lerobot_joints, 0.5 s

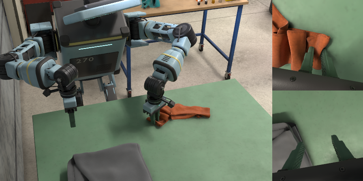R joints 133 33 -89 83 95 -95 -36, 598 -194 164, 9 -1 -100, -99 6 -9, 61. L joints 139 30 -123 93 105 -70 85, 547 190 16, -2 5 -100, 49 -87 -5, 18. Torso joints 350. Base. Camera 1702 -267 1091, -77 24 -59, 30 95 0
{"right_j1.pos": 133.0, "right_j2.pos": 33.0, "right_j3.pos": -89.4, "right_j4.pos": 82.9, "right_j5.pos": 94.7, "right_j6.pos": -95.2, "right_j7.pos": -36.3, "right_grip.pos": 55, "left_j1.pos": 139.2, "left_j2.pos": 30.1, "left_j3.pos": -122.9, "left_j4.pos": 93.1, "left_j5.pos": 104.9, "left_j6.pos": -69.5, "left_j7.pos": 84.8, "left_grip.pos": 16, "t1.pos": 349.9, "forward.pos": 0.0, "left.pos": 0.0, "turn_left.pos": 0.0}

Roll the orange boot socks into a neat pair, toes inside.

{"right_j1.pos": 133.0, "right_j2.pos": 33.0, "right_j3.pos": -89.4, "right_j4.pos": 82.8, "right_j5.pos": 94.7, "right_j6.pos": -95.2, "right_j7.pos": -36.3, "right_grip.pos": 55, "left_j1.pos": 139.4, "left_j2.pos": 31.2, "left_j3.pos": -123.1, "left_j4.pos": 94.2, "left_j5.pos": 104.4, "left_j6.pos": -69.4, "left_j7.pos": 85.0, "left_grip.pos": 4, "t1.pos": 349.9, "forward.pos": 0.0, "left.pos": 0.0, "turn_left.pos": 0.0}
